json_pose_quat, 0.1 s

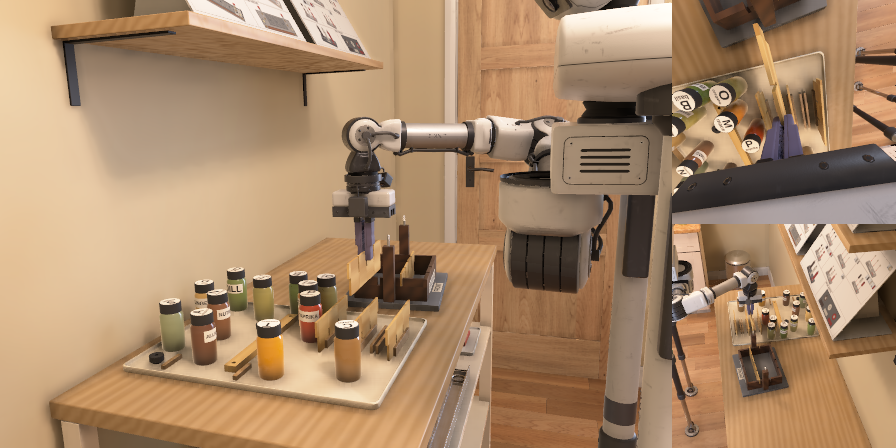R 564 -188 159, -1 2 -100, -100 0 1, 3. Base. Camera 249 817 422, 34 -92 -19, -94 -34 -4
{"arm": {"position": [0.564, -0.188, 0.159], "rotation": [0.002, -0.708, 0.706, 0.010], "gripper": 0.003}, "base": [0.000, 0.000, 0.000]}

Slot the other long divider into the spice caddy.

{"arm": {"position": [0.587, -0.234, 0.175], "rotation": [0.005, -0.714, 0.700, 0.012], "gripper": 0.000}}
